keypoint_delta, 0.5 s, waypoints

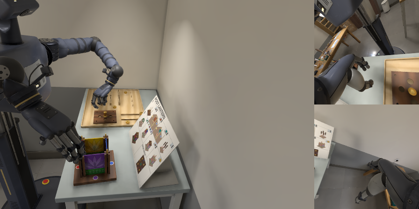R -211 400 417, 0 100 0, 96 0 -27, 96, tips 15 -12 123, 21 106 124, 4 106 125, -13 107 122, -28 104 102. L -266 645 1048, 0 100 -1, 71 1 71, 36, tips 15 -21 124, 24 -72 125, 7 -72 125, -10 -40 66, -22 -39 60. Base. Camera 817, 6 50 86, 99 -11 0

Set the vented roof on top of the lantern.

R500500500t500500500 L503554603489500505508501501t500500500i500500500m500500500r500500500l501500500 B500500500
